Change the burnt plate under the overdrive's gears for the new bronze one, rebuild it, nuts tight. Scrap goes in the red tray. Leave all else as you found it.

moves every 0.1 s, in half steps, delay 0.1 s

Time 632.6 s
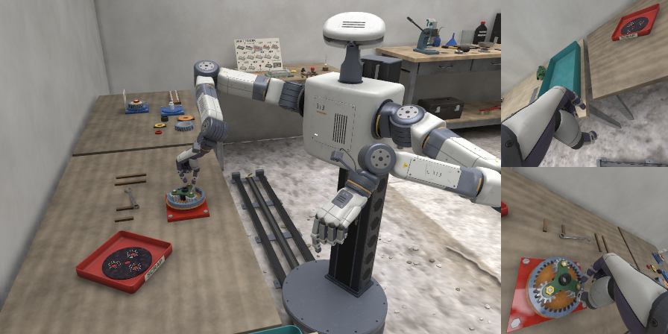C526 R444655542501600500403501523008t515531625i515563626m507544574r490540566l479539560e456580611 L544637427500600500584500554032t515486624i515421626m506457574r491460566l479461560e646606431

R498500502498378500500
R496500501498388502500
R498502502498398502500
R498504500498408500500
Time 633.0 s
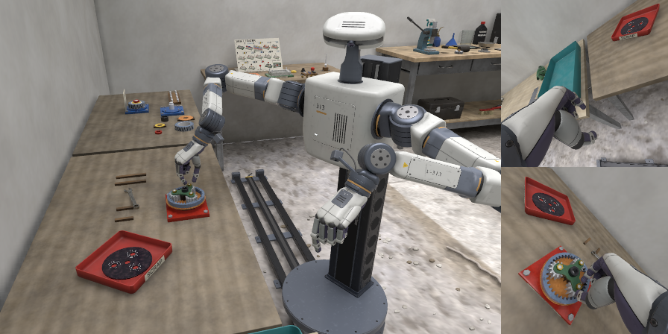C526 R444655542500600501416501446008t515531625i515563626m507544574r490540566l479539560e464587634 L544637428500600500584500554032t515486624i515421626m506457574r491460566l479461560e646606431

R498506500498422500500
R496506499498440500500
R496504501498468500500
hold
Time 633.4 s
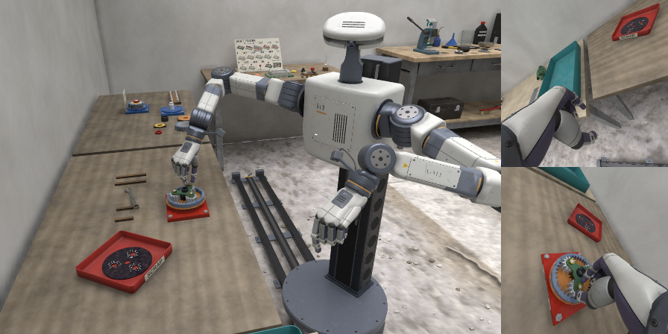C526 R444656542500600500451500413008t515531625i515563626m507544574r490540566l479540560e469591643 L544637427500600500584500554032t515486624i515421626m506457574r491460566l479461560e646606431

R500500500500498500500
R500500500
hold
Rt500504500i500497500
Rt500506500i501494500
